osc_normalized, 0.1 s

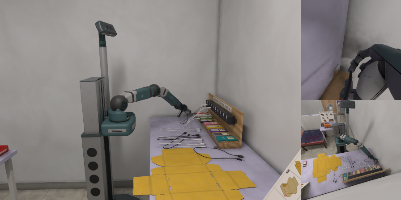R 656 609 41, 85 9 -53, -10 100 1, 7, tips 17 31 106, 22 62 107, 7 44 67. Base. Camera 285 -1302 580, -2 98 -20, 100 1 -3

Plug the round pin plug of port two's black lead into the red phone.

[-0.004, 0.000, 0.001, -0.001, -0.010, 0.007, 0.85, 0.000, 0.000, 0.000, 0.000, 0.000, 0.000, 0.000, -0.002, 0.012, 0.000, 0.000, 0.000]
